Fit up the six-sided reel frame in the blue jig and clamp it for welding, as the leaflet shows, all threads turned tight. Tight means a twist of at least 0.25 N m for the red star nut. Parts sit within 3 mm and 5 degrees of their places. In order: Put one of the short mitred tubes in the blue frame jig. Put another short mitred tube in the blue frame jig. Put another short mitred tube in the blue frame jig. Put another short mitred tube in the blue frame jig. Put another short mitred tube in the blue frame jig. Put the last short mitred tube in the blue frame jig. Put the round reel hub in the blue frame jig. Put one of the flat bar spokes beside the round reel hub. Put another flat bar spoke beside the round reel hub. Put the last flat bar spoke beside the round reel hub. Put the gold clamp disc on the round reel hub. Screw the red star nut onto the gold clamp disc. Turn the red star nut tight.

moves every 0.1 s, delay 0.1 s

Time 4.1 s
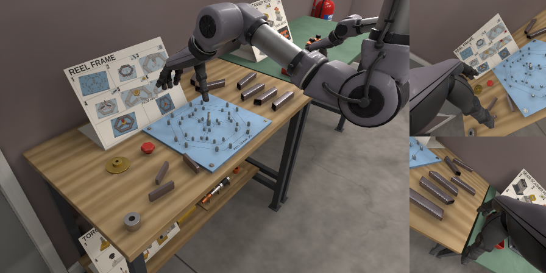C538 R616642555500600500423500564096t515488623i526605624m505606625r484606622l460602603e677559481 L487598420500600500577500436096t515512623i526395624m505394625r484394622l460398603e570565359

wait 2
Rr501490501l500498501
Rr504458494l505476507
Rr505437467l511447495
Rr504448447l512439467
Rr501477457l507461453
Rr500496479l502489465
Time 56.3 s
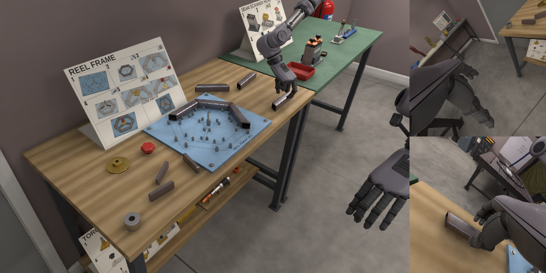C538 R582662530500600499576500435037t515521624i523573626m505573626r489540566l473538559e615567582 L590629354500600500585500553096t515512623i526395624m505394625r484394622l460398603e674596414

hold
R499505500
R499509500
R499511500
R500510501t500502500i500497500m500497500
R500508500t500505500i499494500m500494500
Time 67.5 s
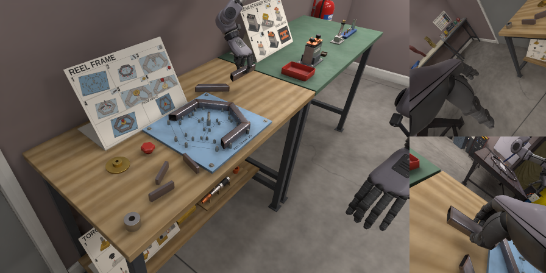C538 R537646554500600500569500428024t515528624i522566625m505567625r488542556l472539551e567539593 L590629354500600500585500553096t515512623i526395624m505394625r484394622l460398603e674597414

R478500450500514501500
R478500451500513501500
R479499452500513500500
R478499451500513500500
R478499450499513501500
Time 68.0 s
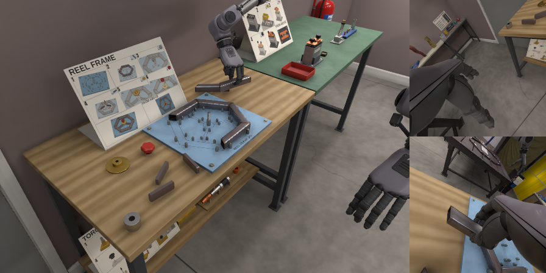C538 R526646527500600500549500413024t515528624i522566625m505567625r488542556l472539551e574563583 L590629354500600500585500553096t515512623i526395624m505394625r484394622l460398603e674597414

R479500452499513501500
R478499451500514501500
R478499451500513501500t506535485m500482492r500501500l500501500
R479499451500513500500
R479499452500513500500
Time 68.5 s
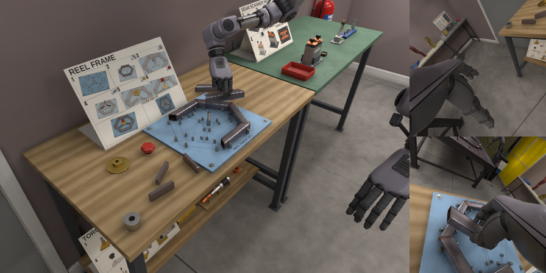C538 R515646500500600500526500403024t515528624i522566625m505567625r488542556l472539551e576584559 L590629354500600500585500553096t515512623i526395624m505394625r484394622l460398603e674597414

R479499452500513501500
R479499451500513501500
R478500451500513501500
R478502452500513501500
R480506455500513501500
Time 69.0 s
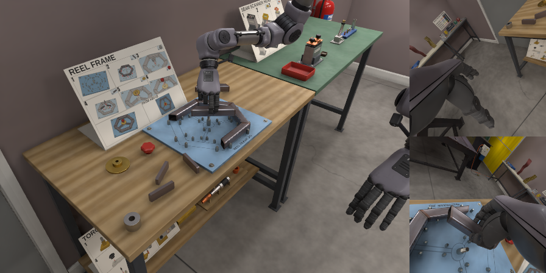C538 R504647473500600500501500400024t516527624i522566625m505566625r488543556l472540551e574594529 L590629354500600500585500553096t515512623i526395624m505394625r484394622l460398603e674597414

R483511460500511501500
R487517471500508501500
R492519483501504501500
R497515494501502501500
R499506499
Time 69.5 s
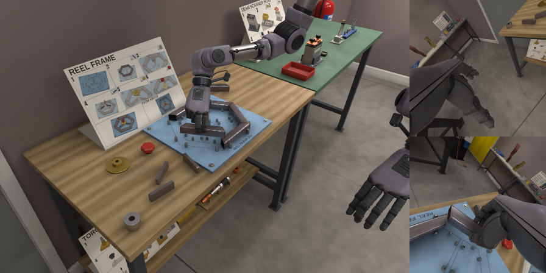C538 R496654454500600500483500401024t516527624i522566625m505566625r488543556l472540551e570593508 L590629354500600500585500553096t515512623i526395624m505394625r484394622l460398603e674597414

R500502502
hold
hold
hold
R498501499500499500500
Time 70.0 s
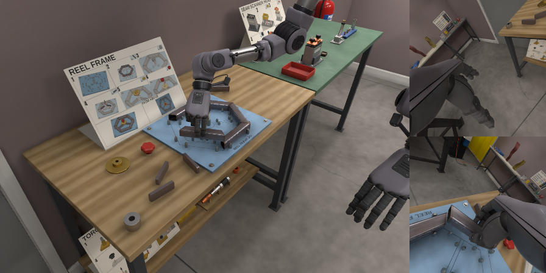C538 R496655453499600501483500401024t516527624i522566625m505566625r488543556l472540551e570593507 L590629354500600500585500553096t515512623i526395624m505394625r484394622l460398603e674596414

R497503497500497500500
R498506498t503535485
R500509500
R501511502
R501510502
